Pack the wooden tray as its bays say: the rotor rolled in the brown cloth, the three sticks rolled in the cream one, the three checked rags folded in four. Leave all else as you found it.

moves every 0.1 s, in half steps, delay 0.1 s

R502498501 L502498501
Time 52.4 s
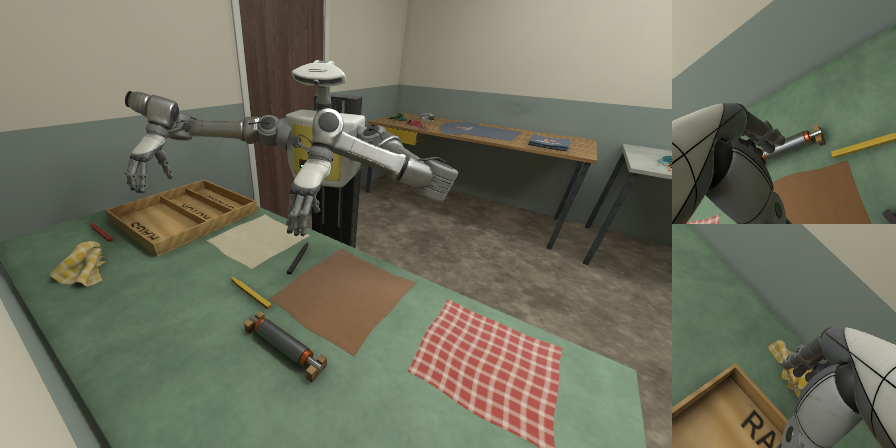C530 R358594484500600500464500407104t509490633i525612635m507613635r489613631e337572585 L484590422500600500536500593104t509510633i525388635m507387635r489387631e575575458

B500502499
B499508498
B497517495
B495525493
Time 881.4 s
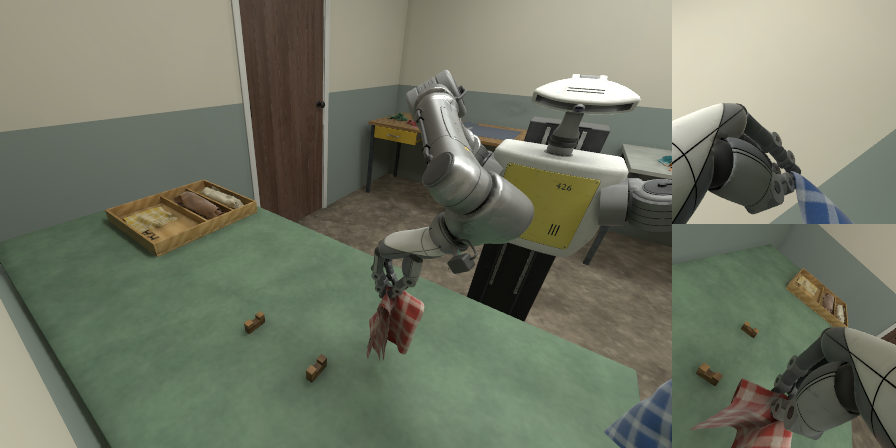C530 R529592358498600503419496559000t519550632i525562636m506559634r489555632e554520426 L615541299440564452550577540000t519448631i527439636m506449632r489447631e742555336

Rt502522489 Lt502479489 B500474500
Rt502522489 Lt502479489 B500469500
Rt502522489 Lt502479489 B499464501
Rt502522489 Lt502479489 B499458501
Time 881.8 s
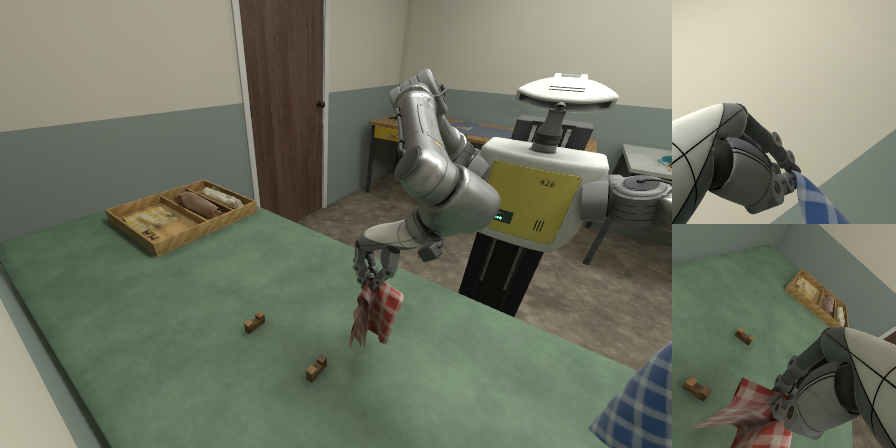C530 R520592364498600503419497559000t519550632i525562636m506559634r489555632e546520432 L606541305440564452550577540000t519448631i527439636m506449632r489447631e734555342

Rt502522489 Lt502479489 B500453500
Rt502522489 Lt502479489 B500448500
Rt502522489 Lt502479489 B499444500
Rt502522489 Lt502479489 B499439500
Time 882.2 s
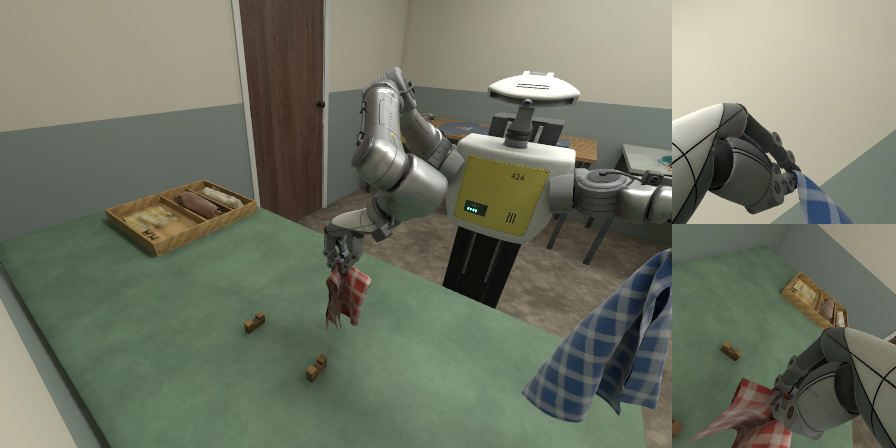C530 R505592376498600503419497559000t519550632i525562636m506559634r489555632e530520443 L591541317440564452550577540000t519448631i527439636m506449632r489447631e718555354

Rt502522489 Lt502479489 B500436501
Rt502522489 Lt502479489 B500433501
Rt502522489 Lt502479489 B499431500
Rt502522489 Lt502479489 B499429500
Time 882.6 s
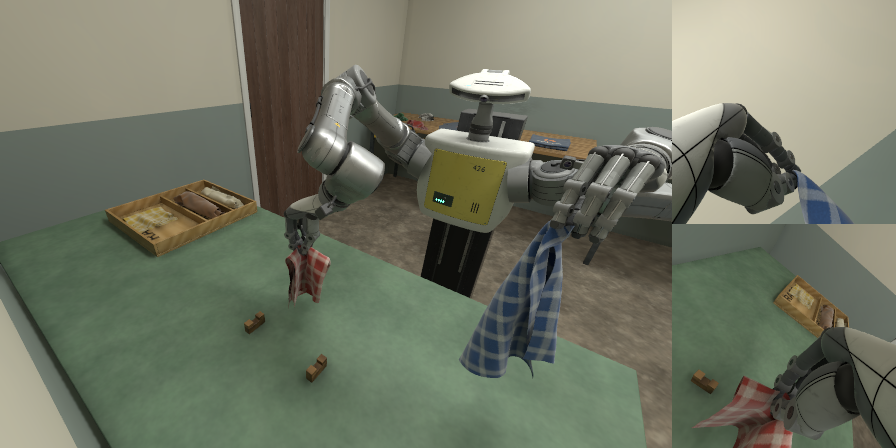C530 R483592391498600503419497558000t519550632i525562636m506559634r489555632e508520459 L569541333441564452550577540000t519448631i527439636m506449632r489447631e697555370

Rt502522489 Lt502479489 B500427501
Rt502522489 Lt502479489 B500425501
Rt502522489 Lt502479489 B499424500
Rt502522489 Lt502479489 B499425500
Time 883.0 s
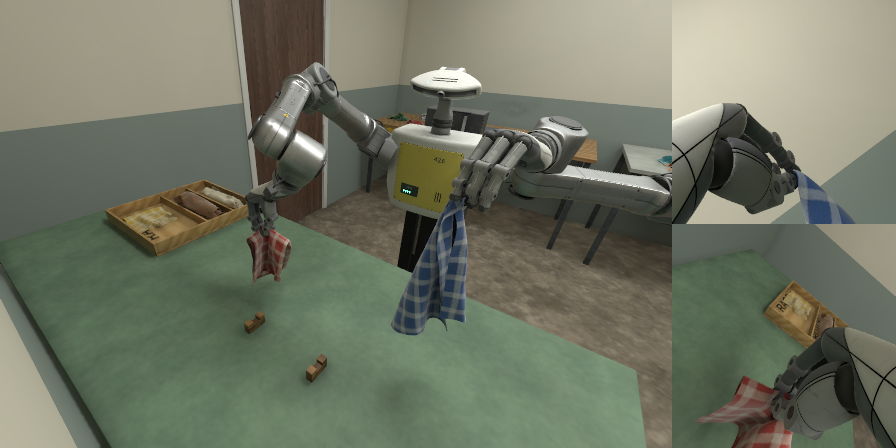C530 R458592410498600503419497558000t519550632i525562636m506559634r489555632e484520477 L545541351441564452550577540000t519448631i527439636m506449632r489447631e672555389

Rt502522489 Lt502479489 B499425501
Rt502522489 Lt502479489 B499426501
Rt502522489 Lt502479489 B499427500
Rt502522489 Lt502479489 B500429500
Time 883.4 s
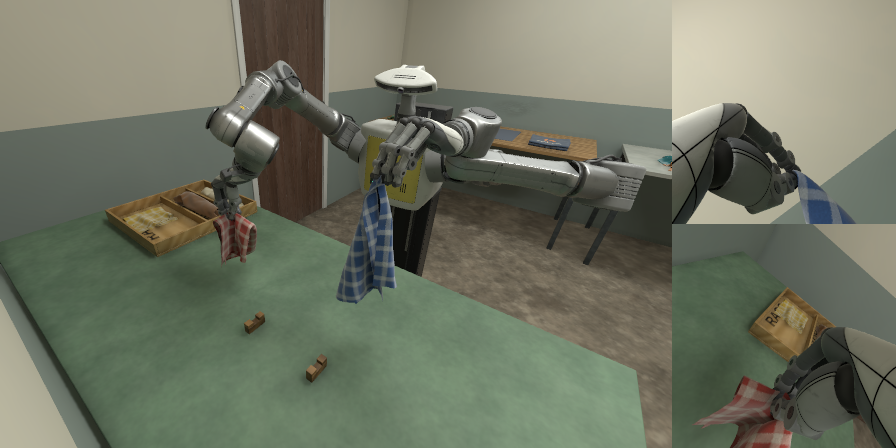C530 R433592429498600503419497558000t519550632i525562636m506559634r489555632e458520496 L519541370441564451550577540000t519448631i527439636m506449632r489447631e647555408

Rt502522489 Lt502479489 B500431501
Rt502522489 Lt502479489 B500434501
Rt502522489 Lt502479489 B499437500
Rt502522489 Lt502479489 B499441500
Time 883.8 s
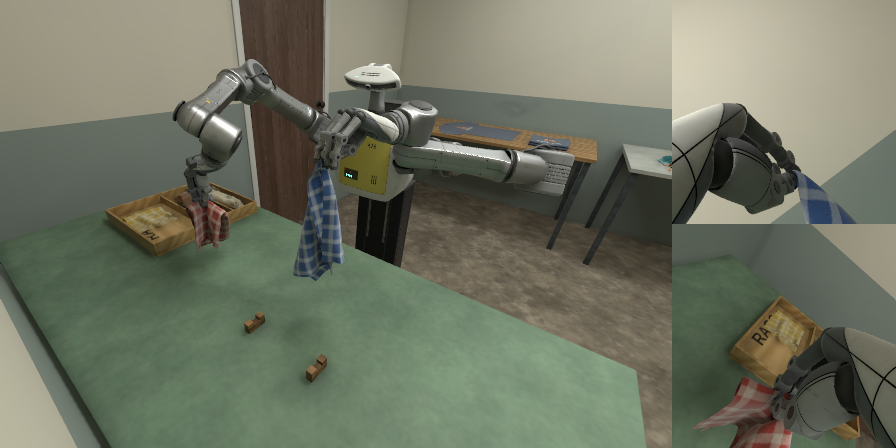C530 R409592446498600503419497558000t519550632i525562636m506559634r489555632e434520513 L495541388441564451550577540000t519448631i527439636m506449632r489447631e623555425

Rt502522489 Lt502479489 B499445500
Rt502522489 Lt502479489 B500450500
Rt502522489 Lt502479489 B500454501
Rt502522489 Lt502479489 B500459501
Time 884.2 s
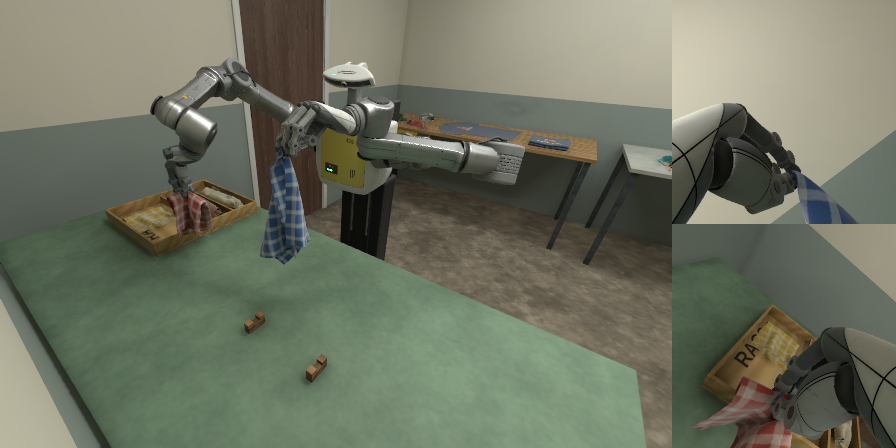C530 R390592460498600502419497558000t519550632i525562636m506559634r489555632e415520528 L476541402441564451550577540000t519448631i527439636m506449632r489447631e604555440

Rt502522489 Lt502479489 B500464500
Rt502522489 Lt502479489 B500470500
Rt502522489 Lt502479489 B499476500
Rt502522489 Lt502479489 B499481500
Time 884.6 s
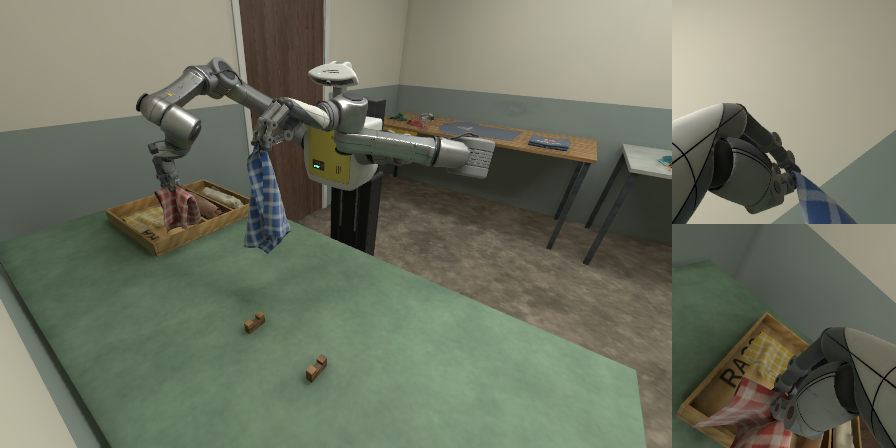C530 R377592469498600503419497558000t519550632i525562636m506559634r489555632e402520537 L463541411441564451550577540000t519448631i527439636m506449632r489447631e591555449

R503498502t502522489 Lt502479489 B500487500
Rt502522489 Lt502479489
Rt502522489 Lt502479489
Rt502522489 Lt502479489
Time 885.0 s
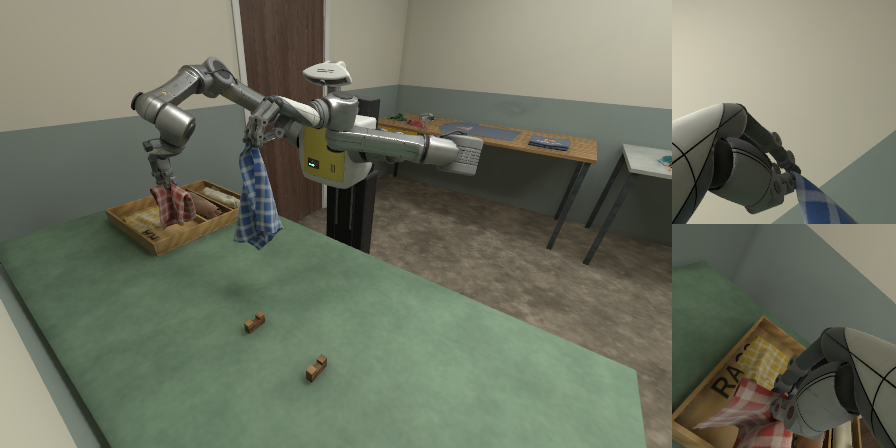C530 R372592473498600502419497558000t519550632i525562636m506559634r489555632e398520540 L459541415441564451550577540000t519448631i527439636m506449632r489447631e587555452

Rt502522489 L503498502t502479489
Rt502522489 Lt502479489
Rt502522489 Lt502479489
Rt502522489 Lt502479489
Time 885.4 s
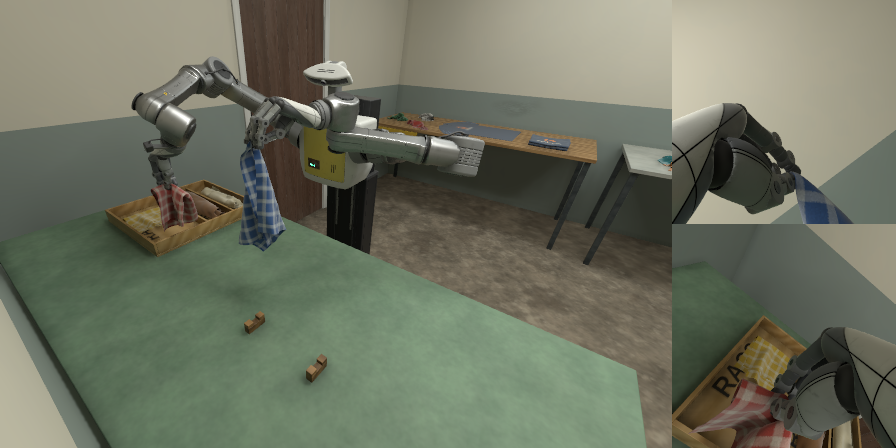C530 R373592472498600503419497558000t519550632i525562636m506559634r489555632e398520540 L460541414441564451550577540000t519448631i527439636m506449632r489447631e587555452

Rt502522489 Lt502479489
Rt502522489 Lt502479489
Rt502522489 Lt502479489
Rt502522489 Lt502479489
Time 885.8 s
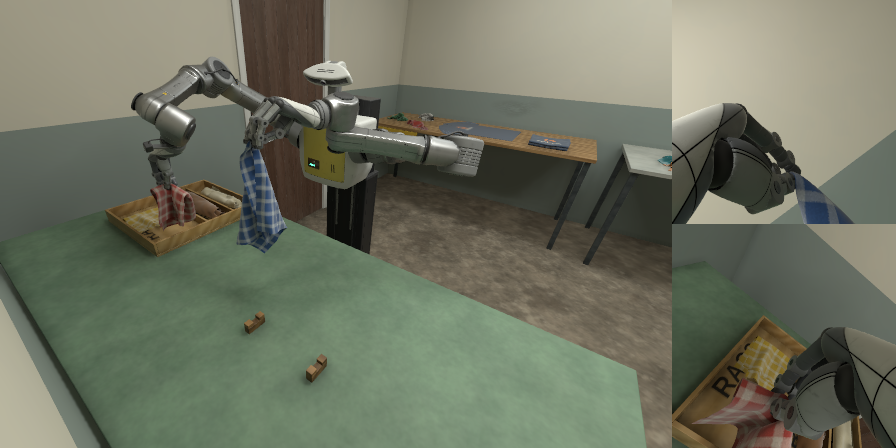C530 R373592472498600503419497558000t519550632i525562636m506559634r489555632e398520540 L459541414441564451550577540000t519448631i527439636m506449632r489447631e587555452

Rt502522489 Lt502479489
Rt502522489 Lt502479489
Rt502522489 Lt502479489
Rt502522489 Lt502479489
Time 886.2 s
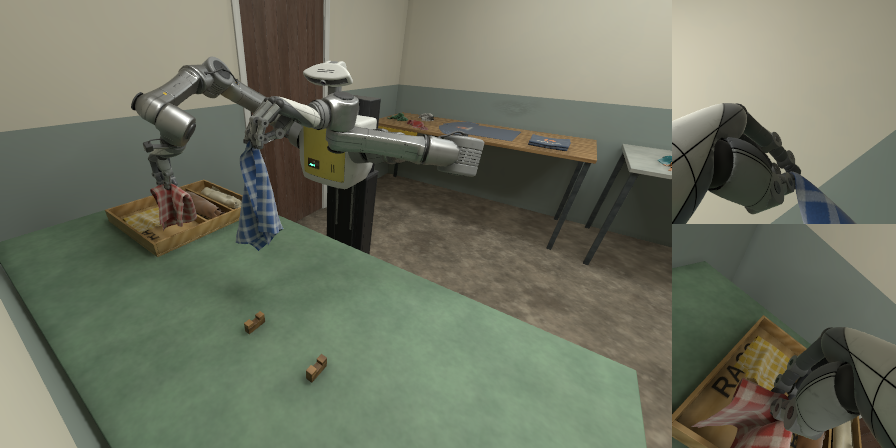C530 R373592472498600503419497558000t519550632i525562636m506559634r489555632e398520540 L459541414441564451550577540000t519448631i527439636m506449632r489447631e587555452

Rt502522489 Lt502479489
Rt502522489 Lt502479489
Rt502522489 Lt502479489
Rt502522489 Lt502479489
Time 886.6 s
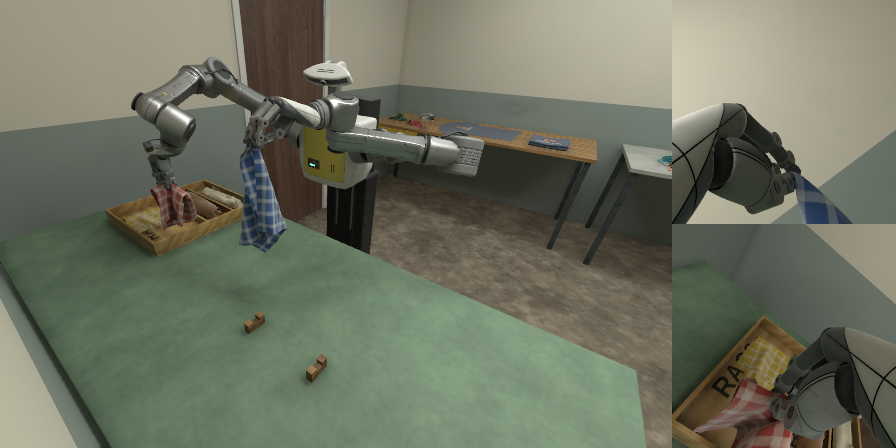C530 R373592472498600503419497558000t519550632i525562636m506559634r489555632e398520540 L459541414441564451550577540000t519448631i527439636m506449632r489447631e587555452

Rt502522489 Lt502479489
Rt502522489 Lt502479489
Rt502522489 Lt502479489
Rt502522489 Lt502479489
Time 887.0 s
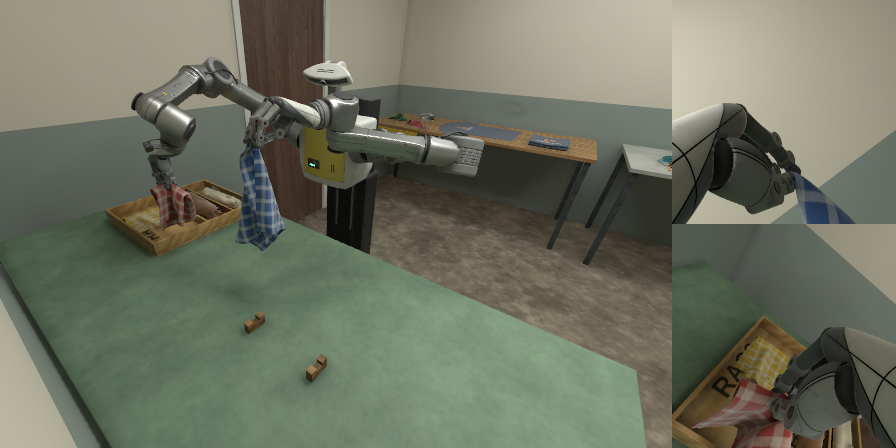C530 R373592472498600503419497558000t519550632i525562636m506559634r489555632e398520540 L459541414441564451550577540000t519448631i527439636m506449632r489447631e587555452

Rt502522489 Lt502479489
Rt502522489 Lt502479489
Rt502522489 Lt502479489
Rt502522489 Lt502479489
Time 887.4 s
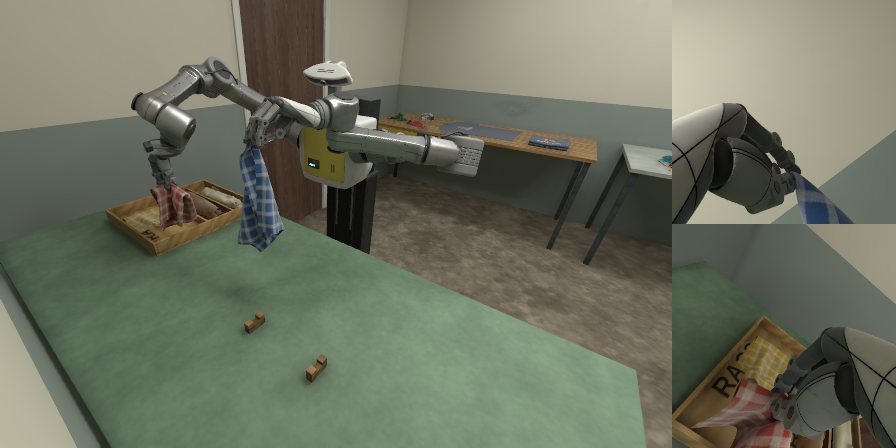C530 R373592472498600503419497558000t519550632i525562636m506559634r489555632e398520540 L459541414441564451550577540000t519448631i527439636m506449632r489447631e587555452

Rt502522489 Lt502479489
Rt502522489 Lt502479489
Rt502522489 Lt502479489
Rt502522489 Lt502479489
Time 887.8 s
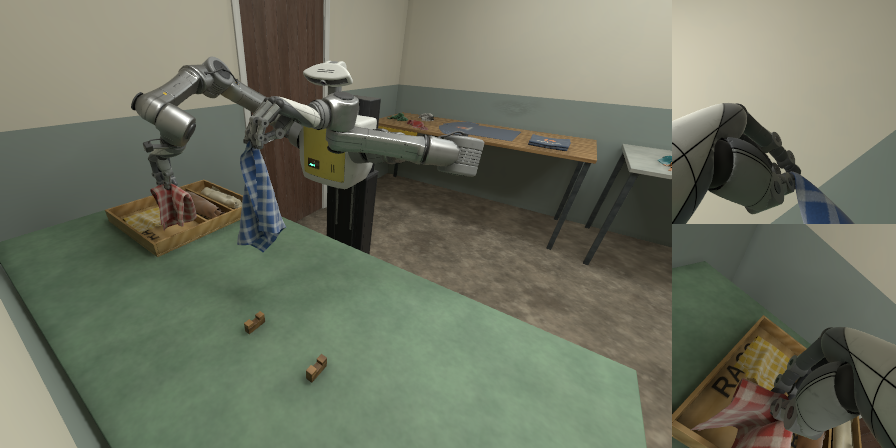C530 R373592472498600503419497558000t519550632i525562636m506559634r489555632e398520540 L459541414441564451550577540000t519448631i527439636m506449632r489447631e587555452

Rt502522489 Lt502479489
Rt502522489 Lt502479489
Rt502522489 Lt502479489
Rt502522489 Lt502479489
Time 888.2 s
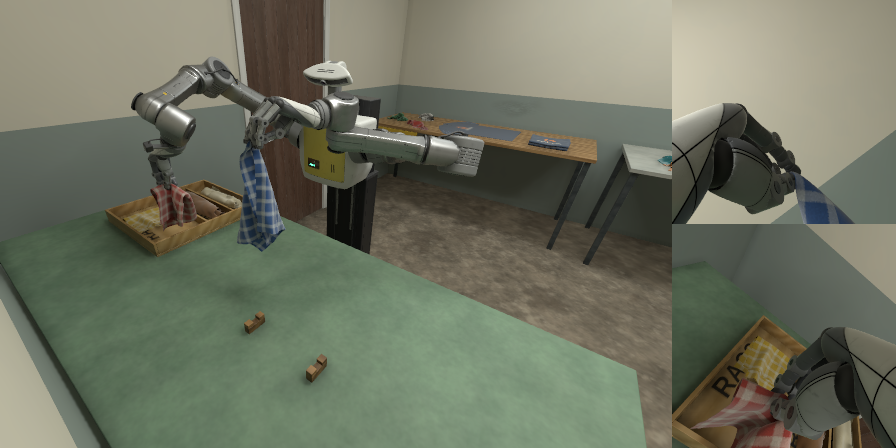C530 R373592472498600503419497558000t519550632i525562636m506559634r489555632e398520540 L459541414441564451550577540000t519448631i527439636m506449632r489447631e587555452

Rt502522489 Lt502479489
Rt502522489 Lt502479489
Rt502522489 Lt502479489
Rt502522489 Lt502479489
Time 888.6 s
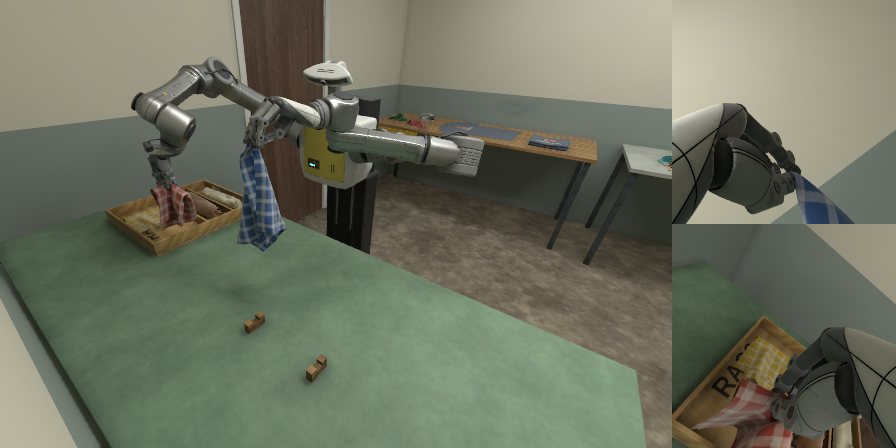C530 R373592472498600503419497558000t519550632i525562636m506559634r489555632e398520540 L459541414441564451550577540000t519448631i527439636m506449632r489447631e587555452

Rt502522489 Lt502479489
Rt502522489 Lt502479489
R499500504498500499500t502522489 Lt502479489
R494500508493500492500t502522489 Lt502479489
R490502510490500487500t502522489 Lt502479489
R486502512488500483500t502522489 Lt502479489
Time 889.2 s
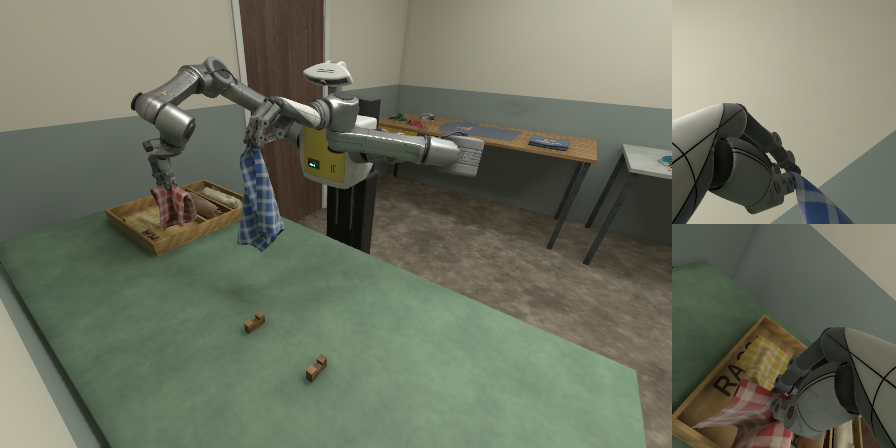C530 R372592472500600501418499558000t519550632i525562636m506559634r489555632e396520541 L459541414441564451550577540000t519448631i527439636m506449632r489447631e587555452

R486504512488500483500t502522489 Lt502479489
R489504511488500483500t502522489 Lt502479489
R489504511489502484500t502522489 Lt502479489
R487502510488502486500t502522489 Lt502479489
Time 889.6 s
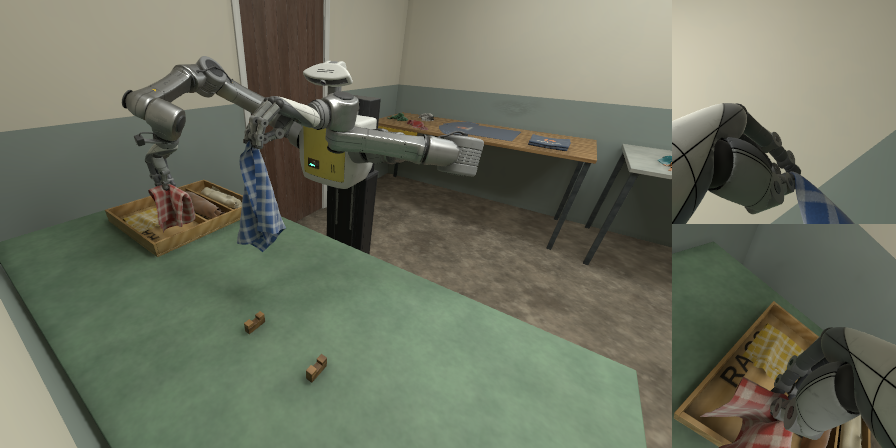C530 R370594474512599492419514557000t519550632i525562636m506559634r489555632e389520548 L459541414441564451550577540000t519448631i527439636m506449632r489447631e587555452

R487502510487500485500t502522489 Lt502479489
R489504511488500483500t502522489 Lt502479489
R487504513488500483500t502522489 Lt502479489
R487504510488500483500t502522489 Lt502479489
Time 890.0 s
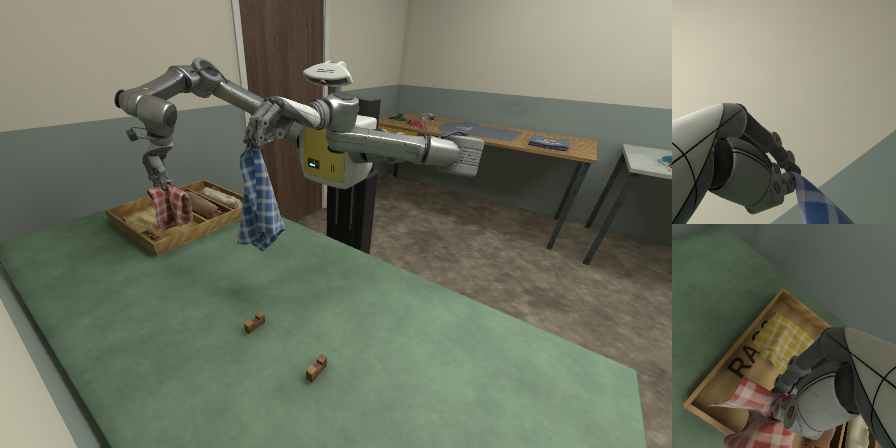C530 R368594475523596484422528556000t519550632i525562636m506559634r489555632e383522554 L459541414441564451550577540000t519448631i527439636m506449632r489447631e587555452

R489504511488500483500t502522489 Lt502479489
R489504511488502486500t502522489 Lt502479489
R489504511488502486500t502522489 Lt502479489
R489504511488500483500t502522489 Lt502479489
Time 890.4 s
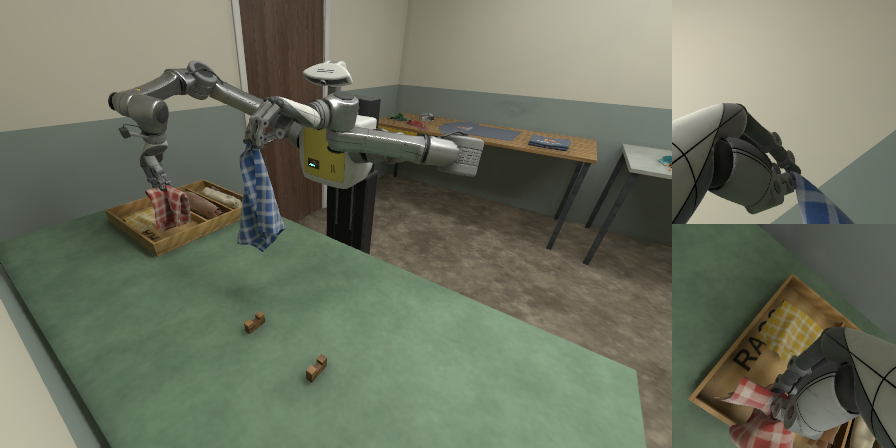C530 R366596476534591476427541554000t519550632i525562636m506559634r489555632e377524561 L459541414441564451550577540000t519448631i527439636m506449632r489447631e587555452

R487506510488500483500t502522489 Lt502479489
R488504509487500485500t502522489 Lt502479489
R489504511487500485500t502522489 Lt502479489
R489504511488500483500t502522489 Lt502479489
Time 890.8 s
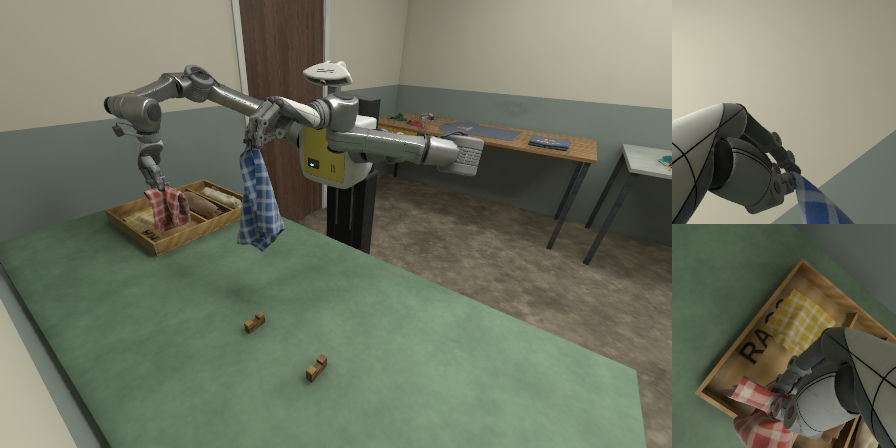C530 R364597477544584468432554550000t519550632i525562636m506559634r489555632e371528567 L459541414441564451550577540000t519448631i527439636m506449632r489447631e587555452

R490504510491500485500t502522489 Lt502479489
R495502506t502522489 Lt502479489
R500500503497500498500t502522489 Lt502479489
Rt502522489 Lt502479489
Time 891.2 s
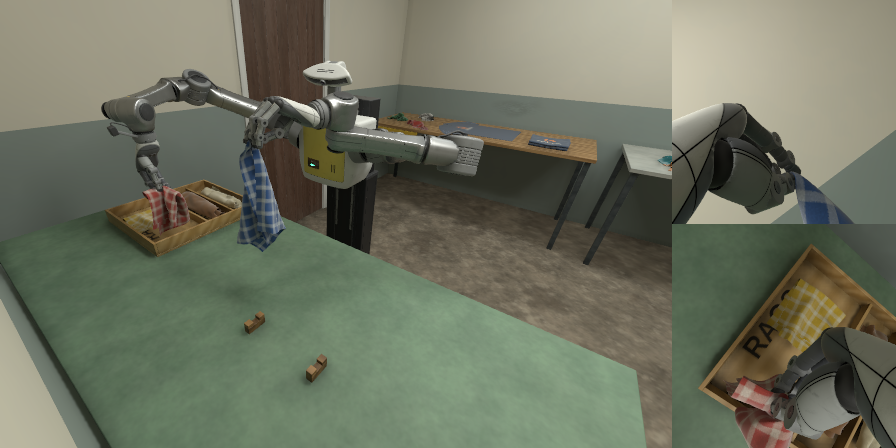C530 R362597479551577463438563546000t519550632i525562636m506559634r489555632e367531572 L459541414441564451550577540000t519448631i527439636m506449632r489447631e587555452

Rt502522489 Lt502479489
Rt502522489 Lt502479489
Rt502522489 Lt502479489
Rt502522489 Lt502479489
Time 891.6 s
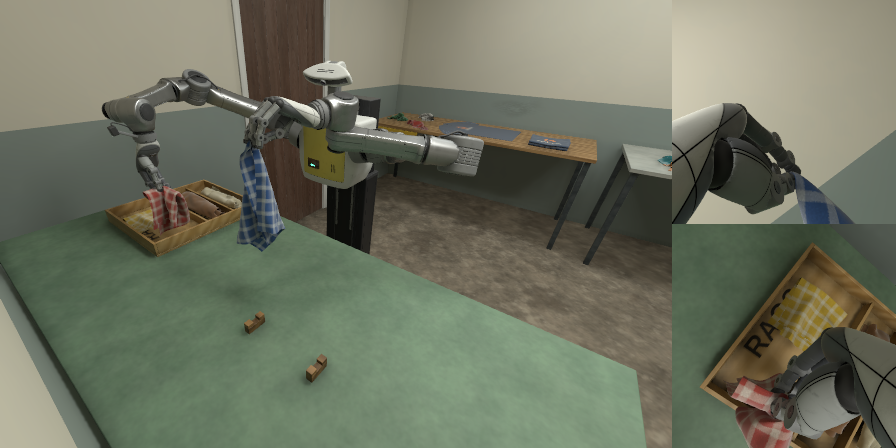C530 R362597479552577462438564546000t519550632i525562636m506559634r489555632e367532572 L459541414441564451550577540000t519448631i527439636m506449632r489447631e587555452

R503498502t502522489 Lt502479489
Rt502522489 Lt502479489
Rt502522489 Lt502479489
Rt502522489 Lt502479489
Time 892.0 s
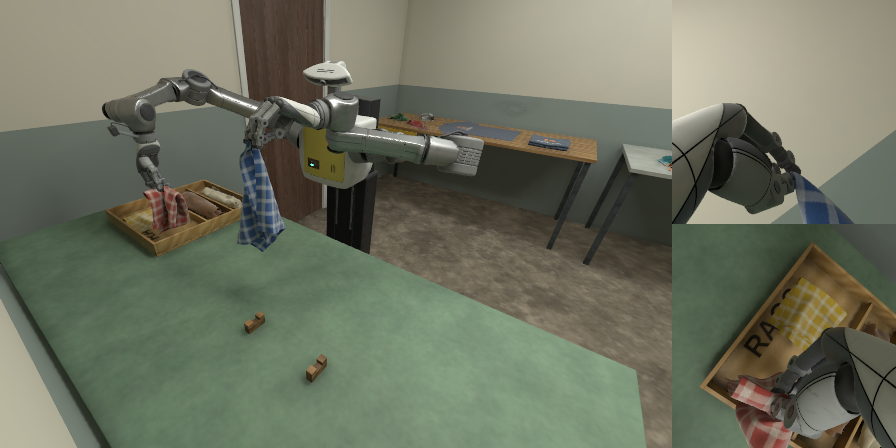C530 R363597479551577462438564546000t519550632i525562636m506559634r489555632e367531572 L459541414441564451550577540000t519448631i527439636m506449632r489447631e587555452

Rt502522489 Lt502479489
Rt502522489 Lt502479489
Rt502522489 Lt502479489
Rt502522489 Lt502479489
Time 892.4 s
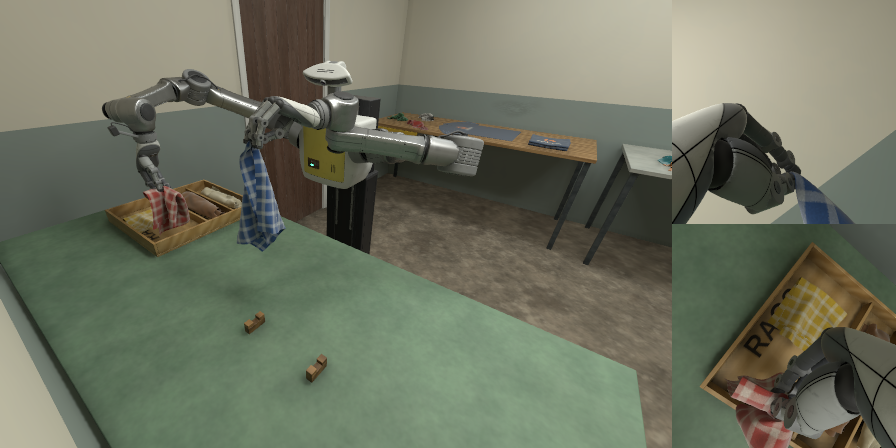C530 R363597479551577462438564546000t519550632i525563636m506559634r489555632e367531572 L459541414441564451550577540000t519448631i527439636m506449632r489447631e587555452

Rt502522489 Lt502479489
Rt502522489 Lt502479489
Rt502522489 Lt502479489
Rt502522489 Lt502479489
Rt502522489 Lt502479489
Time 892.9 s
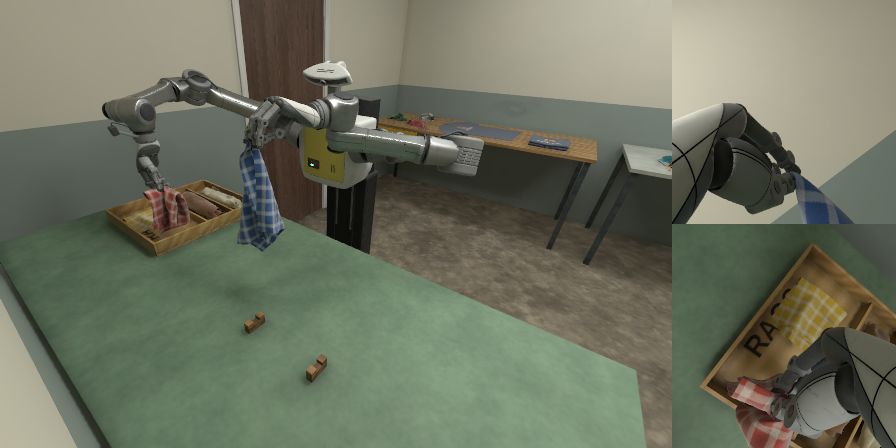C530 R363597479551577462438564546000t519551632i525563636m506559634r489555632e367531572 L459541414441564451550577540000t519448631i527439636m506449632r489447631e587555452

Rt502522489 Lt502479489
Rt502522489 Lt502479489
Rt502522489 Lt502479489
Rt502522489 Lt502479489
Rt502522489 Lt502479489
R515500497t502522489 Lt502479489
R530500488t502522489e510494480 Lt502479489
R535500484t502522489 Lt502479489
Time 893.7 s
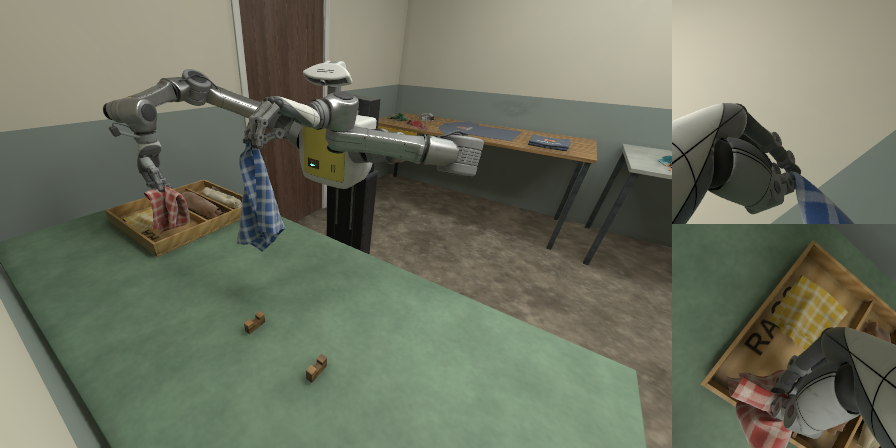C530 R365598478552577462438564546000t519551632i525563636m506559634r489555632e367531572 L459541414441564451550577540000t519448631i527439636m506449632r489447631e587555452

R533502487t502522488i496479491 Lt502479489
R526504492t502522488 Lt502479489
R519504495t502522489 Lt502479489
R511506499t502522489 Lt502479489
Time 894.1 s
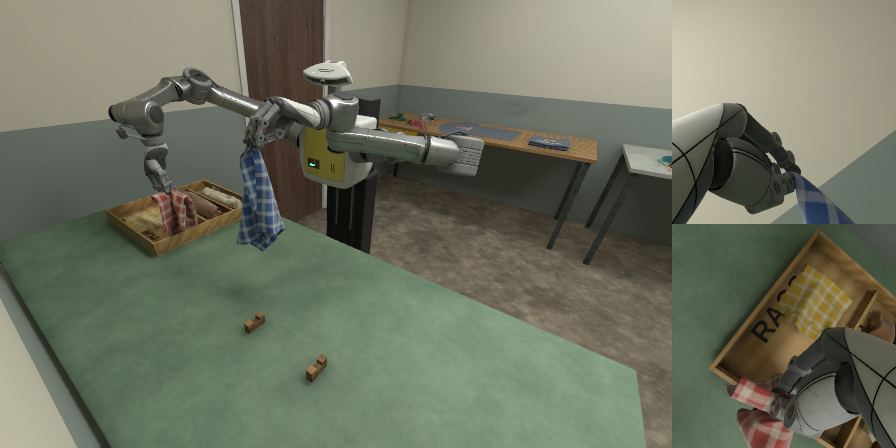C530 R371598475551577462438564546000t519551632i525563636m506559634r489555632e369530569 L459541414441564451550577540000t519448631i527439636m506449632r489447631e587555452

R505508504t502522489 Lt502479489
R500512507t502522489 Lt502479489
R497518510t502522488 Lt502479489
R494522511t502522488 Lt502479489
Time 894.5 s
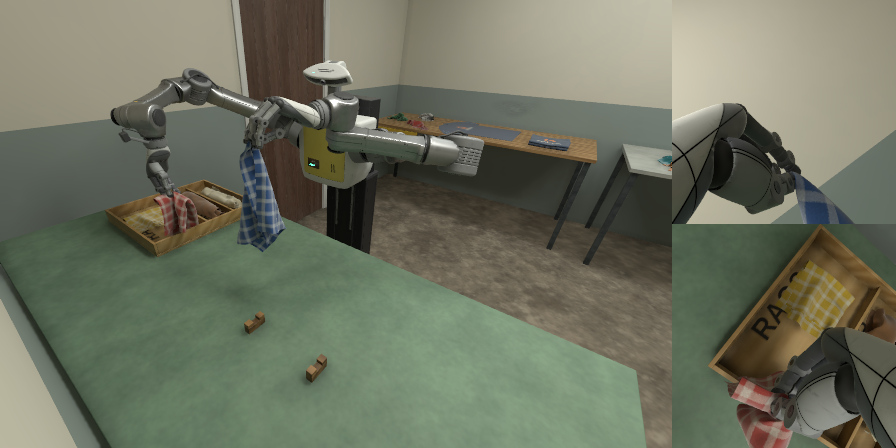C530 R372601475551577462438564546000t519551632i525563636m506559634r489555632e369531568 L459541414441564451550577540000t519448631i527439636m506449632r489447631e587555452

R490522510t502522489 Lt502479489
R489520511t502522489 Lt502479489
R487518513498498499500t502522489 Lt502479489
R485516513498498496500t502522489 Lt502479489
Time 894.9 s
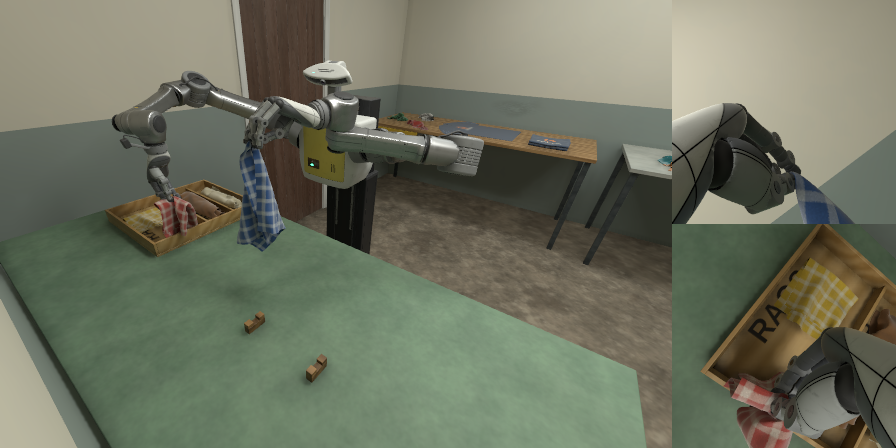C530 R370606477552577462438564545000t519550632i525563636m506559634r489555632e367533570 L459541414441564451550577540000t519448631i527439636m506449632r489447631e587555452

R483514515496496495500t502522489 Lt502479489
R482512514495496496500t502522489 Lt502479489
R482514514495496496500t502522488 Lt502479489
R481514515496498495500t502522488 Lt502479489
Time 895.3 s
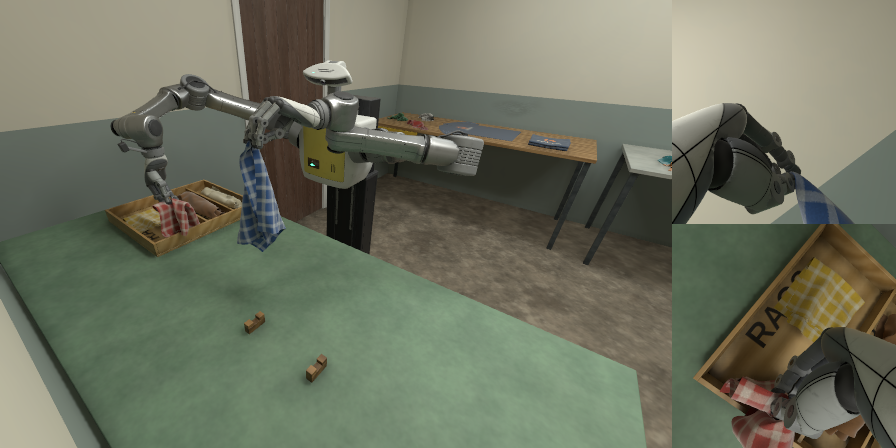C530 R366609479555574462439567542000t519551632i525563636m506559634r489555632e365536573 L459541414441564451550577540000t519448631i527439636m506449632r489447631e587555452

R481512515496498495500t502522489 Lt502479489
R482514514496496495500t502522489 Lt502479489
R483514512t502522489 Lt502479489
R483514512498496496500t502522489 Lt502479489
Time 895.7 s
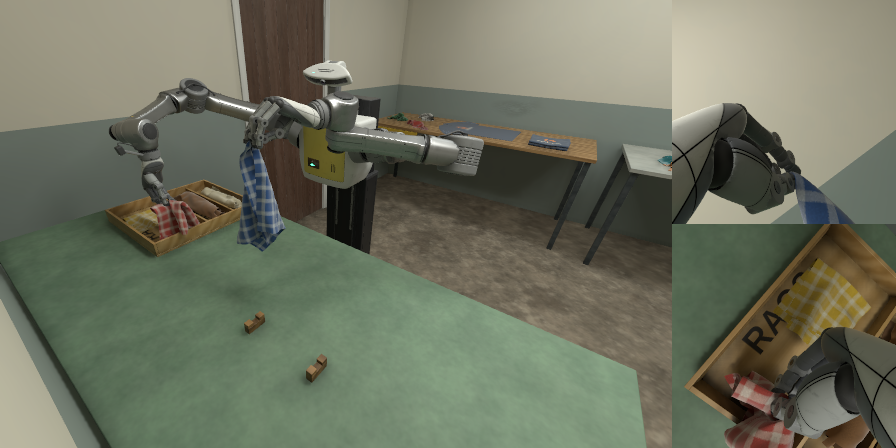C530 R362612482559571462441570539000t519551632i525563636m506559634r489555632e362540576 L459541414441564451550577540000t519448631i527439636m506449632r489447631e587555452

R483514512496496495500t502522489 Lt502479489
R483514512495496496500t502522489 Lt502479489
R480514513495496496500t502522489 Lt502479489
R481514511496496495500t502522489 Lt502479489
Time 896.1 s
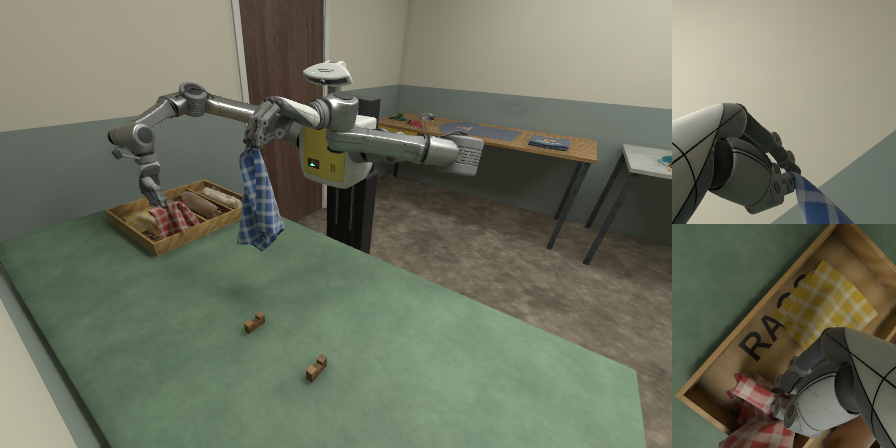C530 R358616484562569462441573536000t519551632i525563636m506559634r489555632e360543578 L459541414441564451550577540000t519448631i527439636m506449632r489447631e587555452

R483516512498496496500t502522489 Lt502479489
R484514511498496496500t502522489e497516498 Lt502479489
R483514509496496495500t502522489e497516498 Lt502479489
R490510507t502522489 Lt502479489
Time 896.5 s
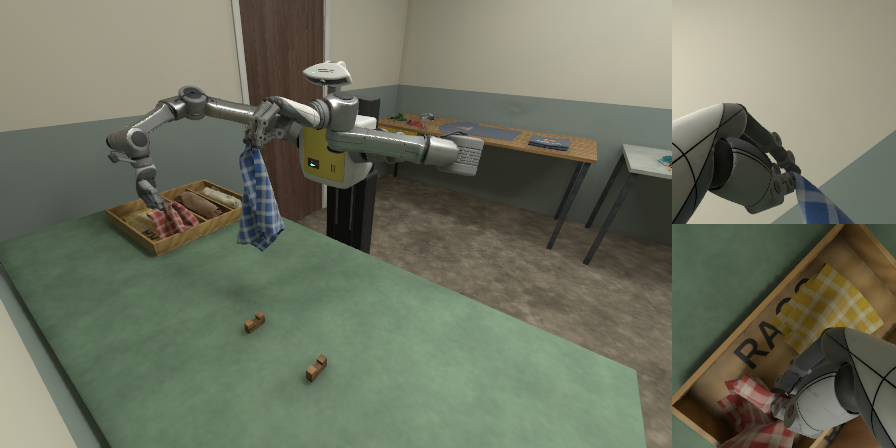C530 R354619486566566463443575533000t519551632i525563636m506559634r489555632e359547579 L459541414441564451550577540000t519448631i527439636m506449632r489447631e587555452

Rt502522489 Lt502479489
Rt502522489 Lt502479489
Rt502522489 Lt502479489
Rt502522489 Lt502479489
Rt502522489 Lt502479489
R500498500496498502500t502522489r500499500 Lt502479489
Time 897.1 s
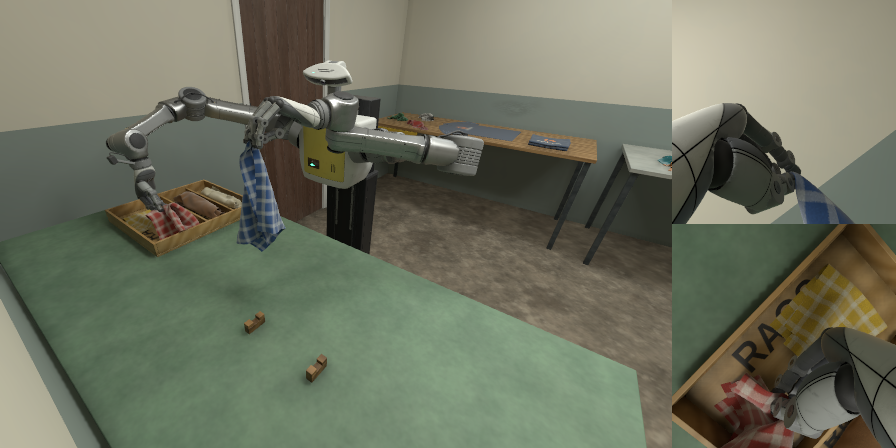C530 R353620486566565463444576532000t519551632i525563636m506559634r489555632e359548580 L459541414441564451550577540000t519448631i527439636m506449632r489447631e587555452

R495502496491492505500t502522489 Lt502479489
R491506495484490508500t502522489 Lt502479489
R490508497481488508500t502522489 Lt502479489
R488506499481488508500t502522489 Lt502479489
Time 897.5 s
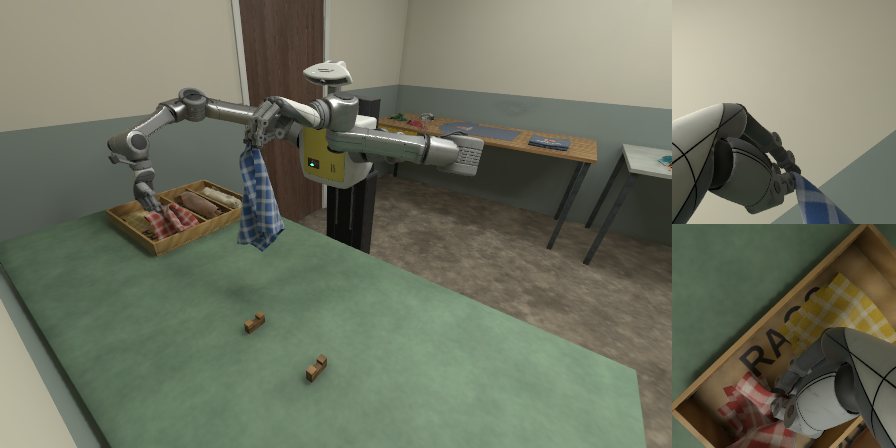C530 R352621485566564461439576522000t519551632i525563636m506559634r489554632e358549581 L459541414441564451550577540000t519448631i527439636m506449632r489447631e587555452

R488506499484488508500t502522488 Lt502479489
R490506500484488508500t502522488 Lt502479489
R489506501481488508500t502522489 Lt502479489
R489508504482490507500t502522489m500492497 Lt502479489
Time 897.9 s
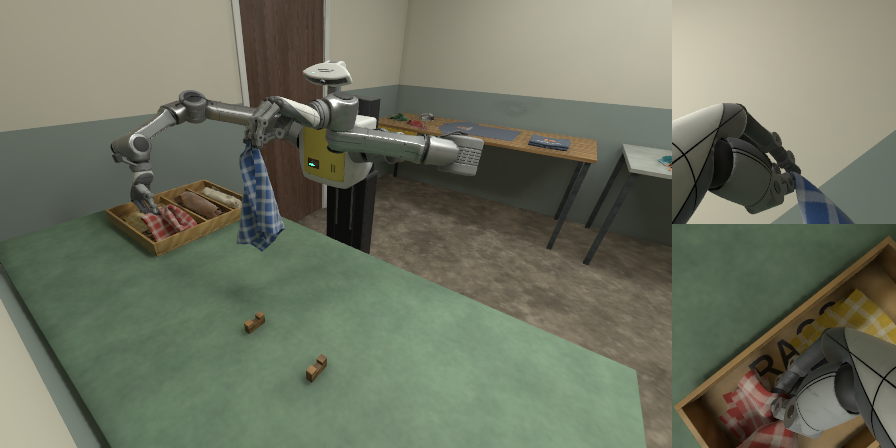C530 R349623484566563460433574507000t519551632i525563636m506559634r489554632e356551585 L459541414441564451550577540000t519448631i527439636m506449632r489447631e587555452

R489508504486494505500t502522489 Lt502479489
R491508505492496504500t502522488 Lt502479489
R490506507493498502500t502522488 Lt502479489
R488506506494498501500t502522488 Lt502479489
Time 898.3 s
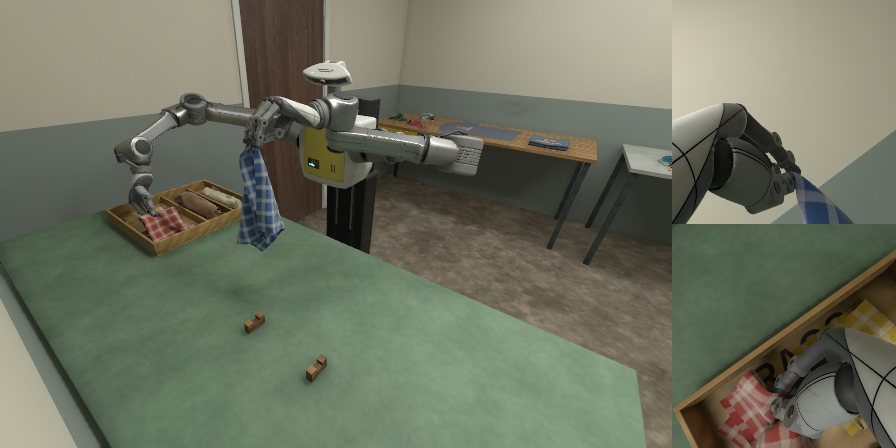C530 R347625485566562458431572497000t519550632i525563636m507559635r489554632e355554589 L459541415441564451550577540000t519448631i527439636m506449632r489447631e587555452

R487508507494498501500t502522489 Lt502479489
R487508510494498501500t502522489 Lt502479489
R486508512494498501500t502522489 Lt502479489
R483508512494498501500t502522489 Lt502479489
